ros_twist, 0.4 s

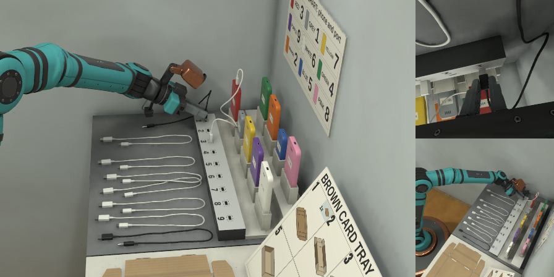R 941 148 68, 72 -49 -50, 57 82 0, 15. Base. Camera -72 -940 976, 57 60 -56, 74 -67 3

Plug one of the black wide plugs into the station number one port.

twist: {linear: {x: 0.000, y: -0.002, z: -0.022}, angular: {x: 0.00, y: 0.00, z: 0.00}}
gripper: {position: 0.000}
cmd_vel: {linear: {x: 0.000, y: 0.000}, angular: {z: 0.000}}
